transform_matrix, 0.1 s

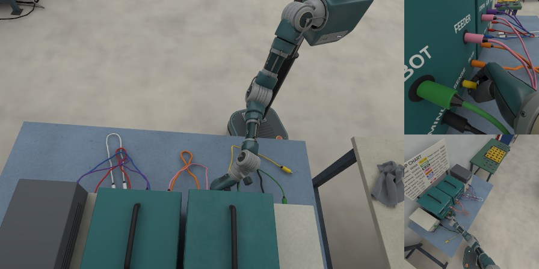R 583 -627 47, 61 -15 -78, -29 -95 -5, 0, tips 13 43 122, 16 55 124, 7 45 63, -10 44 55, -22 42 51. Base. Camera 787 -856 1108, -44 22 -87, 31 95 8
matrix: 0.734 -0.295 0.611 0.583 -0.261 -0.954 -0.147 -0.627 0.627 -0.051 -0.778 0.047; gripper: 0.000; thumb: 0.013 0.043 0.122; index: 0.016 0.055 0.124; middle: 0.007 0.045 0.063; ring: -0.010 0.044 0.055; little: -0.022 0.042 0.051
base: 0.000 0.000 0.000

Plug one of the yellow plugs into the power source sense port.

matrix: 0.727 -0.288 0.624 0.589 -0.251 -0.957 -0.149 -0.627 0.639 -0.048 -0.767 0.055; thumb: 0.018 0.066 0.111; index: 0.021 0.029 0.110; ring: -0.010 0.043 0.056; little: -0.021 0.041 0.051
